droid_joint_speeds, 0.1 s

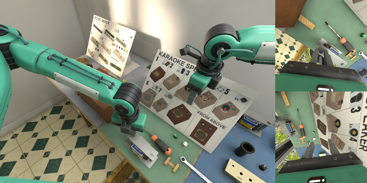R joints 115 45 -107 123 -75 82 23, 465 -176 224, 0 -1 -100, 78 -63 0, 50. L joints 98 25 -108 130 86 -74 -87, 370 53 95, -1 0 -100, -20 -98 1, 21. Torso joints 582. Base. Camera 134 5 593, 68 5 -73, 8 -100 0

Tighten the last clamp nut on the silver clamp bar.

[0.00, 0.00, 0.00, 0.00, 0.00, 0.00, 0.00, 0.55, -0.07, 0.05, 0.06, 0.00, -0.03, -0.06, 2.08, 0.81, 0.000, 0.000, 0.000, 0.00]
